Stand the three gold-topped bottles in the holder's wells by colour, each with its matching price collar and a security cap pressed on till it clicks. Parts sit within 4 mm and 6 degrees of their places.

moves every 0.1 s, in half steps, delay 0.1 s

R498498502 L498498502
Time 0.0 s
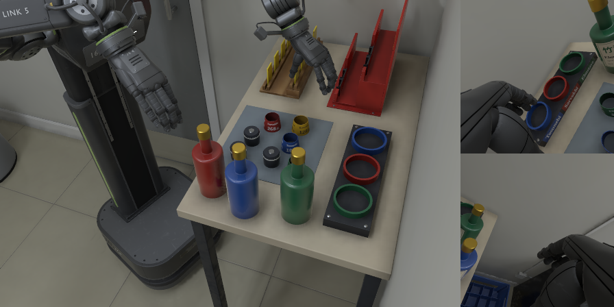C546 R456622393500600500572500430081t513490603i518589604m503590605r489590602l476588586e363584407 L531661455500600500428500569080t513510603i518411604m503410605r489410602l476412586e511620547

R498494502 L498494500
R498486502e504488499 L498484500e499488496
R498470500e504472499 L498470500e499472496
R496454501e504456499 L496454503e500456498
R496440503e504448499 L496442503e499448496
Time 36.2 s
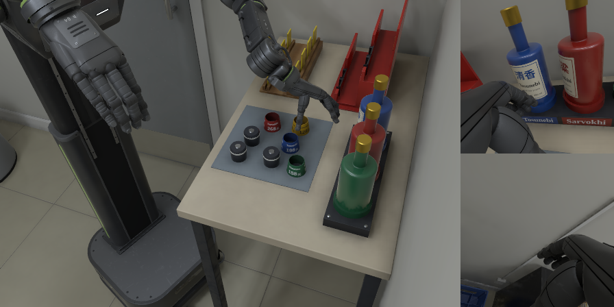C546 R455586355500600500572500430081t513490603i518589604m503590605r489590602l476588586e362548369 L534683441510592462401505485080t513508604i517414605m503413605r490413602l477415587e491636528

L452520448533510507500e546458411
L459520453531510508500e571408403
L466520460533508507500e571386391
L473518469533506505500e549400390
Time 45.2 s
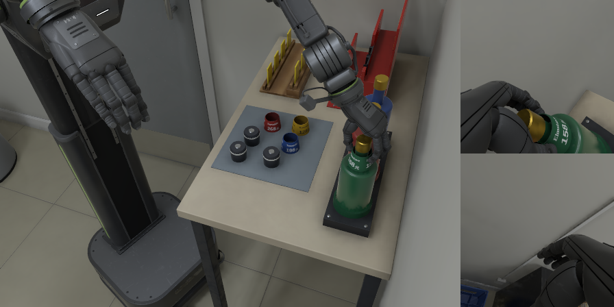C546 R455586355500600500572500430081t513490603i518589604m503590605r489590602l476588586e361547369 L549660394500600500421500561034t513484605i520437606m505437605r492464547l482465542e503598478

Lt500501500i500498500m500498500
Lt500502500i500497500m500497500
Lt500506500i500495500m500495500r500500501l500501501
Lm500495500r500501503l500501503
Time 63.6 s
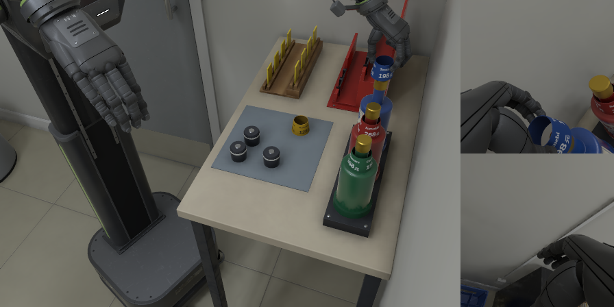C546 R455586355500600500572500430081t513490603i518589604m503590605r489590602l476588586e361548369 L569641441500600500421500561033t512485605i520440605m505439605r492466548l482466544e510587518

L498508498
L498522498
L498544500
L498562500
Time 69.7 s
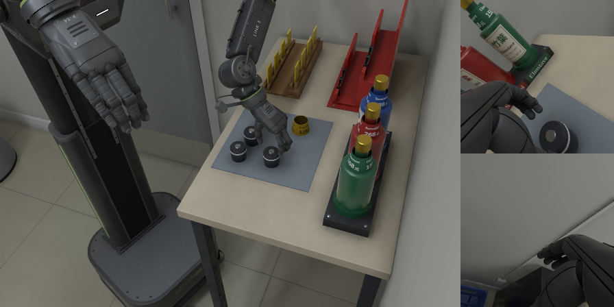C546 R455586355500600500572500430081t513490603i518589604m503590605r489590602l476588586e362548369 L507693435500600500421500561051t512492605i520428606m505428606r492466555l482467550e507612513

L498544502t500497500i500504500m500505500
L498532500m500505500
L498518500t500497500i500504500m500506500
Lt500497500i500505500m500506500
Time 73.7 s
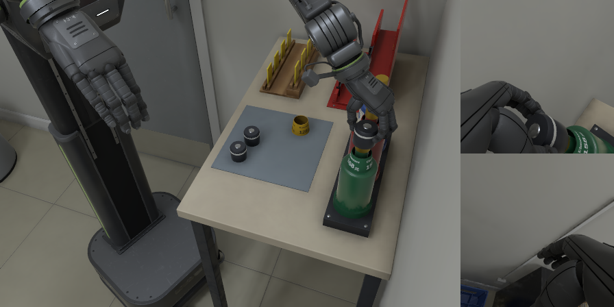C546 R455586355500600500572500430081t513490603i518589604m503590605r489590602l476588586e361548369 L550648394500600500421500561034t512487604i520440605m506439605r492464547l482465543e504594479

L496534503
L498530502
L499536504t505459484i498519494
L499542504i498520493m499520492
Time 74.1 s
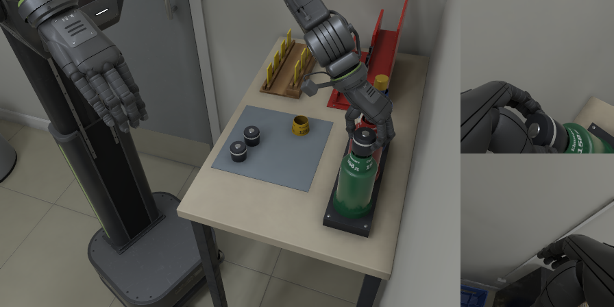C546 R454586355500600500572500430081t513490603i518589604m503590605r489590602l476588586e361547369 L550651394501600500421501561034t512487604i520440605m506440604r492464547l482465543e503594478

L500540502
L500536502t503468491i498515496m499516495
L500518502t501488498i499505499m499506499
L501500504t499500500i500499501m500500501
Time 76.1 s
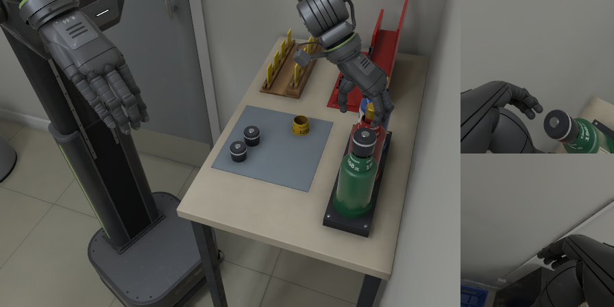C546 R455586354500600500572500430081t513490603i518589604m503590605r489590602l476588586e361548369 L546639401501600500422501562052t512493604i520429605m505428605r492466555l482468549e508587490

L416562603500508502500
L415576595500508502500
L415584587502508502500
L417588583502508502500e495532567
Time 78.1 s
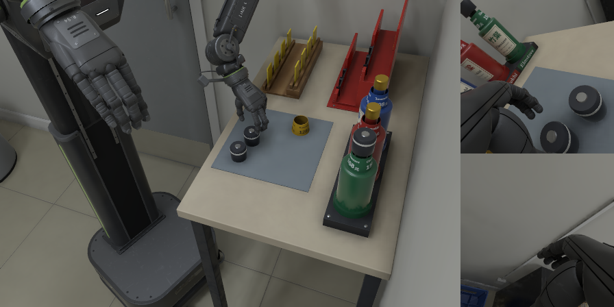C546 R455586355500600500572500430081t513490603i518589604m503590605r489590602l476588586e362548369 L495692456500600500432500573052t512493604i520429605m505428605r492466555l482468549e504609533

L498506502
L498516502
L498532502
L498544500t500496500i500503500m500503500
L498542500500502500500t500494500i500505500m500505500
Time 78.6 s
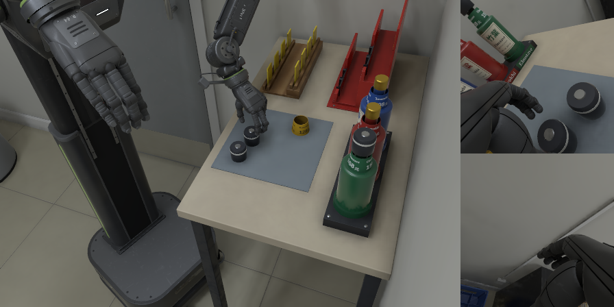C546 R455586355500600500572500430081t513490603i518589604m503590605r489590602l476588586e362548369 L495695456500600500432500573052t512493604i520429605m505428605r492466555l482468549e504610532

L498532502i500505500m500505500
L498518500t500495500i500505500m500505500
Lt500496500i500505500m500505500
Lt500496500i500505500m500505500
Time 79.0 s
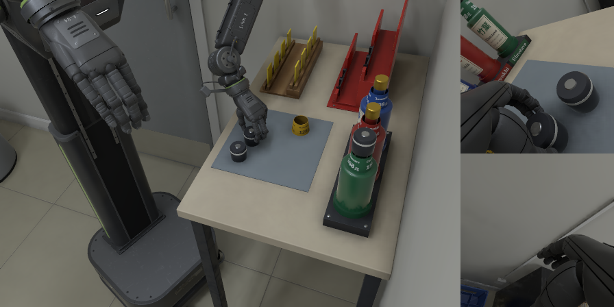C546 R455586355500600500572500430081t513490603i518589604m503590605r489590602l476588586e362548369 L495701456500600500433500574041t512487604i520434605m505434605r492466555l482468549e503613530

Lt500501500i499500500m501500500
Lt501484497i499506499m500506498r500500499
L498498502t503468491i498514497m500514496r500500498l501499498
L498486502500498500500t505459483i498521494m499520492
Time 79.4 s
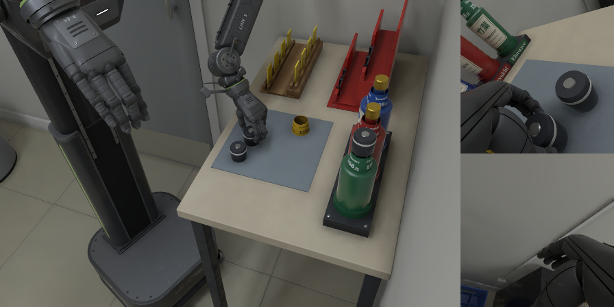C546 R455586355500600500572500430081t513490603i518589604m503590605r489590602l476588586e362548369 L495701456500600500433500574036t512485604i520437605m505436605r492466555l482468549e503613530

L500470502t504461484r500500498
L502442500500496500500t504460483i498523494m499522492r500500498l500500498
L507416495500496500500i498523493r500500498
L528400484500496500500r500500498l500500498e510446515
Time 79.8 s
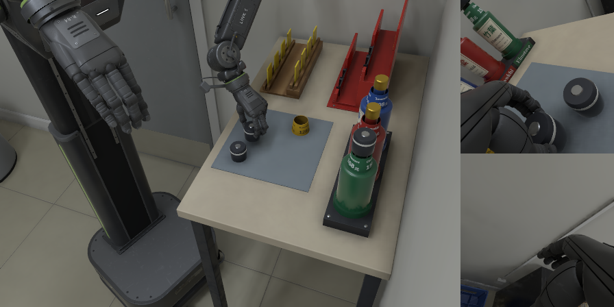C546 R455586355500600500572500430081t513490603i518589604m503590605r489590602l476588586e362548369 L495695456500600500432500573034t513484604i520438605m505436605r492466552l482467547e503611532

L548394471500494500500
L569398460500494500500t505459482i497521494r500500498l500499498
L580404454500494500500
L586410451500494500500
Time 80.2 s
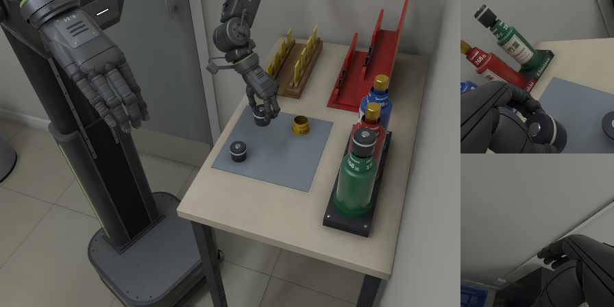C546 R455586355500600500572500430081t513490603i518589604m503590605r489590602l476588586e362548369 L504678450500600500429500571034t512484604i520438605m505437605r492466550l482466545e505603534

L590410451500494500500r500499498l500499499
L590412451500494500500e514460468
L590412449500494498500e514458460
L589412447500494498500e514466454
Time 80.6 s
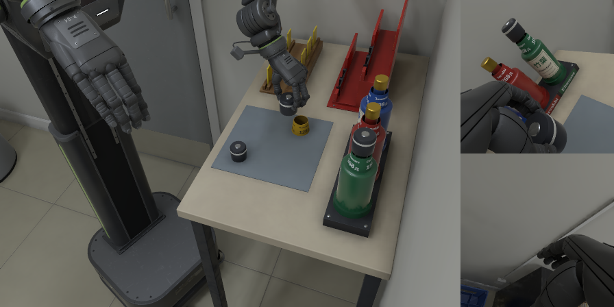C546 R455586355500600500572500430081t513490603i518589604m503590605r489590602l476588586e362548369 L520663442500600501427499568034t512484604i520438605m505437605r492465548l482465544e507596531

L591414447500492498500r499499499l500500499e513466450
L593418446
L595422444500494498500
L597428442498492498500
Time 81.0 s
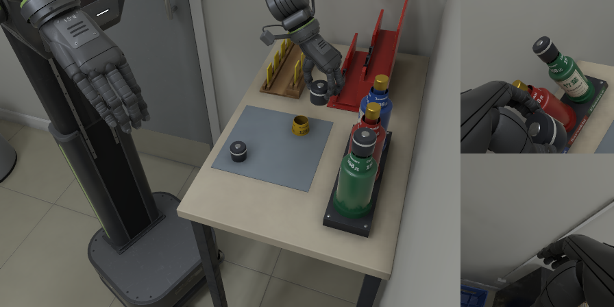C546 R455586355500600500572500430081t513490603i518589604m503590605r489590602l476588586e362548369 L536649433500600501424499565034t512484604i520438605m505437605r491465547l482465543e509590523

L596436438498492498500
L594456438500492498500
L585478441500494498500
L559504457
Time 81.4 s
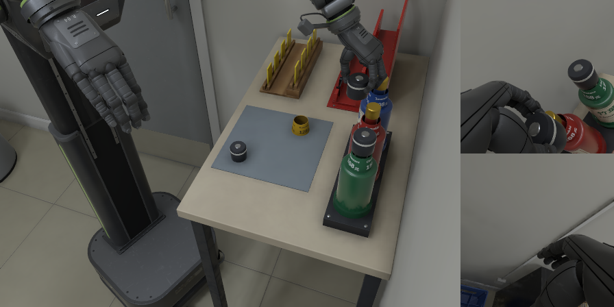C546 R455586355500600500572500430081t513490603i518589604m503590605r489590602l476588586e362548369 L553639422500600500421499562034t512484604i520438605m505437605r491464547l482465543e510587510

L531520477
Re504500499 L511520494e497506476
hold
hold
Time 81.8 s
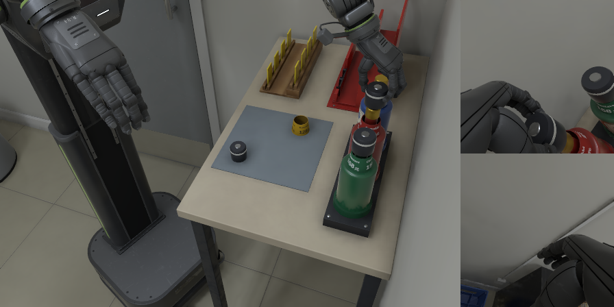C546 R455586355500600500572500430081t513490603i518589604m503590605r489590602l476588586e361548369 L559641417500600500421500561034t512484604i520438605m505437605r491464547l482465543e510588501

hold
hold
hold
hold
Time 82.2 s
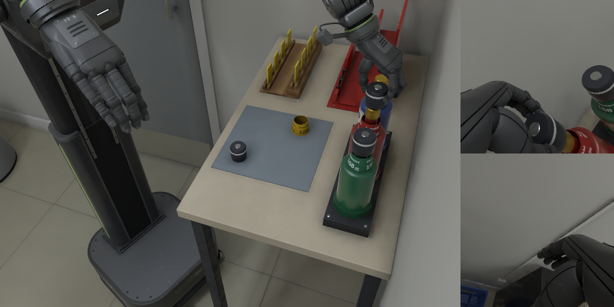C546 R455586355500600500572500430081t513490603i518589604m503590605r489590602l476588586e361547369 L559642417500600500421500561034t512484604i520438605m505437605r491464547l482465543e510588501

hold
L496498503
hold
hold
L496500501
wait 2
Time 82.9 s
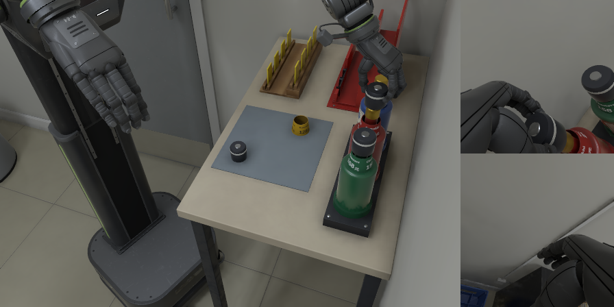C546 R455586355500600500572500430081t513490603i518589604m503590605r489590602l476588586e361547369 L559642417500600500421500561034t512484604i520438605m505437605r491464547l482465543e510588501

hold
L496508501
L494518501
L494532501
L496538501
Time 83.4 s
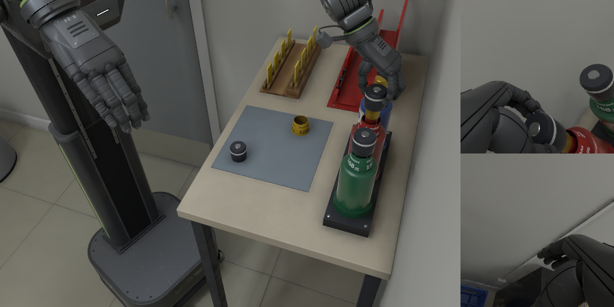C546 R455586355500600500572500430081t513490603i518589604m503590605r489590602l476588586e361547369 L559643417500600500421500561034t512484604i520438605m505437605r491464547l482465543e510588501

L498540502
L498536502
L496532503
L496528503
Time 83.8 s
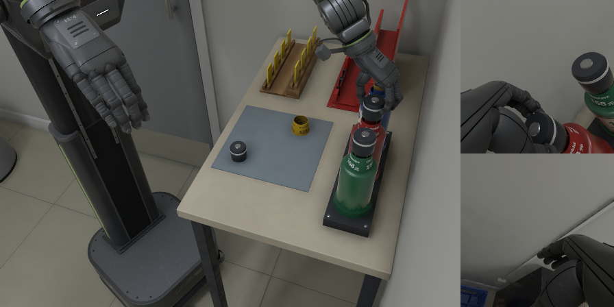C546 R455586355500600500572500430081t513490603i518589604m503590605r489590602l476588586e361547369 L559650417500600500421500561034t512484604i520438605m505437605r491464547l482465543e510592500

L496534503
L498538502
L498538500
L498534502503500504500t504469489i498517496m500517495
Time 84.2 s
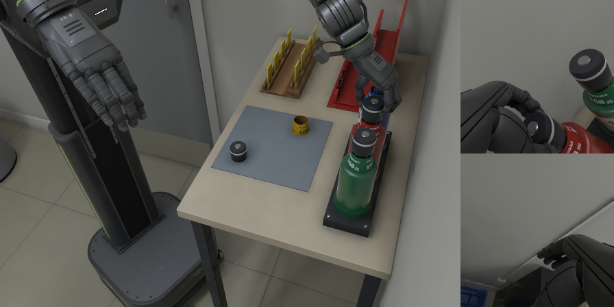C546 R454586355500600500572500430081t513490603i518589604m503590605r489590602l476588586e362547369 L558651417501600499421502561033t512483604i520438605m505436605r491464547l482465543e509593499

L498516502t501489498i500506499m500506499
L498498502t500501500i500499500m500500501
L498494502t500501500i500499500m500499501
Lt500501500i500498500m500498500
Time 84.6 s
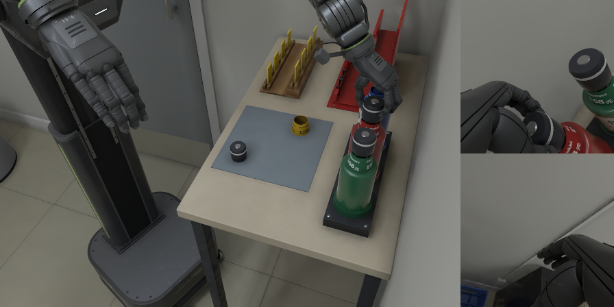C546 R455586354500600500572500430081t513490603i518589604m503590605r489590602l476588586e362548369 L559651417500600500421500561037t511486604i520437605m504435605r491464547l482465543e509593499

Lt500501500i500497500m500498500
Lt501504500i500494500m500495500r500500501l500500501
Lt501507500i500494500m501494500r500502503
Lt501505500i500497500m501496500r500501505l500501503
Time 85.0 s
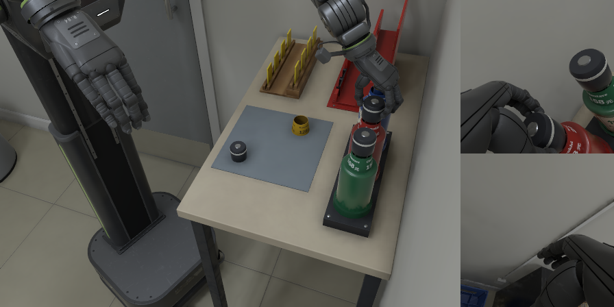C546 R455586355500600500572500430081t513490603i518589604m503590605r489590602l476588586e361547369 L559651417500600500421500561042t512488604i520434605m504433605r491464547l481465543e510592500

Lt500501500m501500500r500501503l501502505
L498492500t500501500i500498500m500499500r500500502
L498480502r500500502l500500503
L492454503m500499500l500500501e502476500
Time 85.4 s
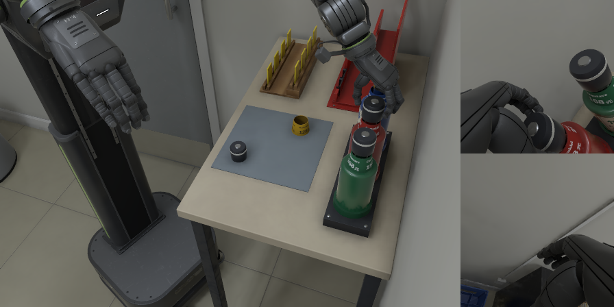C546 R455586355500600500572500430081t513490603i518589604m503590605r489590602l476588586e361547369 L559651417500600500421500561050t512492604i520430605m505429605r491466551l482467547e510592500

L487426506r500500502l500500501e501464508
L462424514500506500500r500500502e504462526
L425448525500510500500l501500501e503474552
L396488535500514500500r500500502e502486568
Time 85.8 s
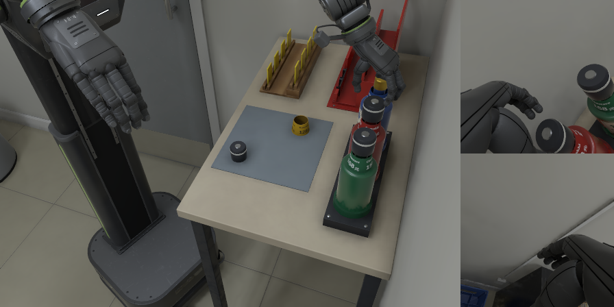C546 R455586355500600500572500430081t513490603i518589604m503590605r489590602l476588586e361547369 L555640418500600500422500562052t512493604i520429605m505428605r491466554l482467549e510586505

L383526541500516500500
L383554541500516500500l500500501
L386572538500516502500
L390582536500516502500
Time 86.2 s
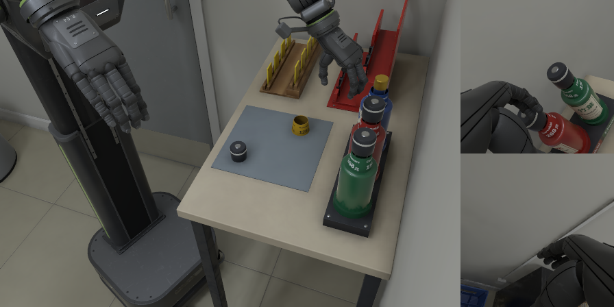C546 R455586355500600500572500430081t513490603i518589604m503590605r489590602l476588586e361547369 L539642424501600500427501568052t512493604i520429605m505428605r491466556l482467550e510586514

L394588535500516502500
L396590535500514502500
L398592535500514502500
L400592534500514502500e495540507
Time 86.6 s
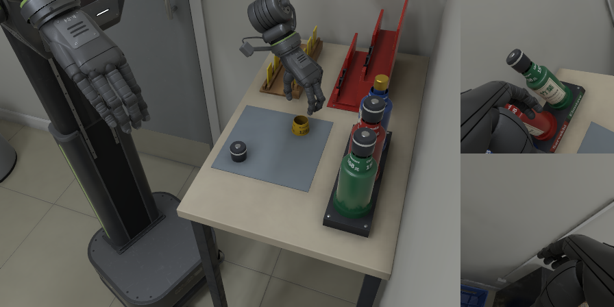C546 R455586355500600500572500430081t513490603i518589604m503590605r489590602l476588586e362547369 L521657430501600500433501574052t512493604i520429605m505428605r491466556l482467550e509593521

L402594534500514502500
L402594534500512502500
L402594534500512502500
L406592532500512500500
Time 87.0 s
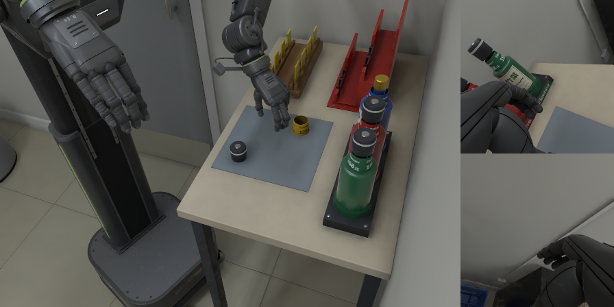C546 R455586355500600500572500430081t513490603i518589604m503590605r489590602l476588586e362547369 L503675436500600500439500580052t512493604i520429605m505428605r491466556l482467550e508603522

L411586531500512500500
L425572527500510500500e490544487
L444552520500508500500e492532489
L465532513
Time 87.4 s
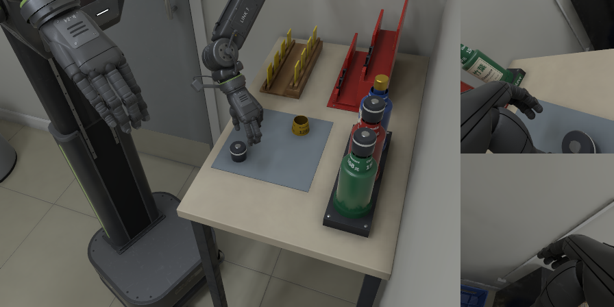C546 R455586355500600500572500430081t513490603i518589604m503590605r489590602l476588586e362547369 L490688440500600500444500583052t512493604i520429605m505428605r491466556l482467550e506610521

L483514506
hold
hold
hold
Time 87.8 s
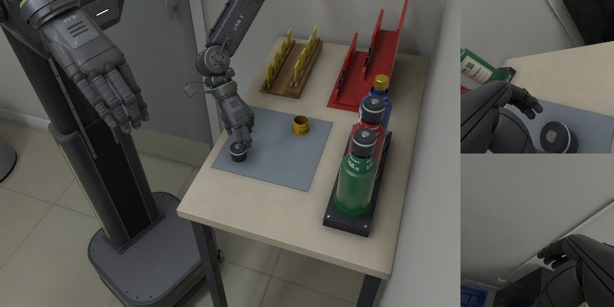C546 R455586355500600500572500430081t513490603i518589604m503590605r489590602l476588586e362547369 L485692442500600500446500584052t512493604i520429605m505428605r491466556l482467550e506613521

L498506500
L500516500
L500532500
L500544502t500497500i500503500m500503500
L498542502t500494500i500505500m500505500
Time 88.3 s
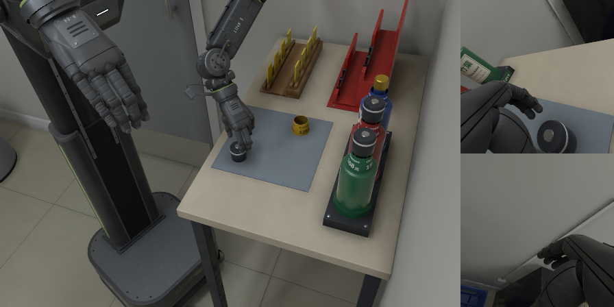C546 R455586355500600500572500430081t513490603i518589604m503590605r489590602l476588586e362547369 L485695442500600500446500584052t512493604i520429605m505428605r491466556l482467550e505614520

L498532502i500505500m500505500
L498518502t500495500i500505500m500505500
Lt500496500i500505500m500505500
Lt500496500i500505500m500505500
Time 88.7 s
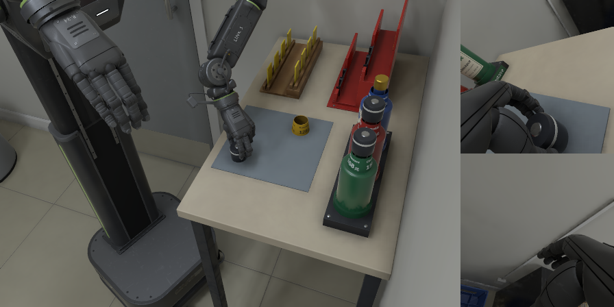C546 R455586355500600500572500430081t513490603i518589604m503590605r489590602l476588586e362547369 L486701442500600500446500584041t512488604i520434605m505434605r491466556l482467550e504618519

Lt500501500i500505500m500499500
Lt501492499m500503499r500500499
L498498500t502475494i499510498m500511497r500500498l500500498
L498488500t503468491i498513497m500515496l501500498
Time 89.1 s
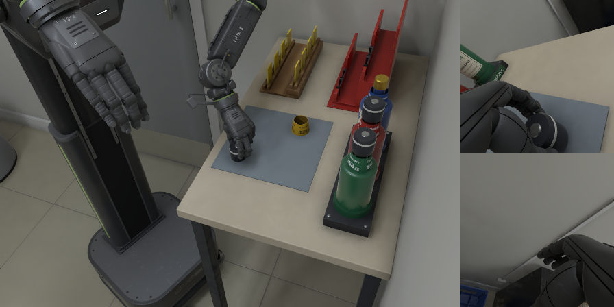C546 R455586355500600500572500430081t513490603i518589604m503590605r489590602l476588586e362547369 L486701442500600500446500584038t512488604i520438606m505436605r491466556l482467550e504618519

L500472500500498500500i498514496r500500497
L502446502500496500500t503470491i498516496m499516495l501500498e511470507
L508422501500492500500r500500498e516454512
L530404500500490500500r500500498l500500498
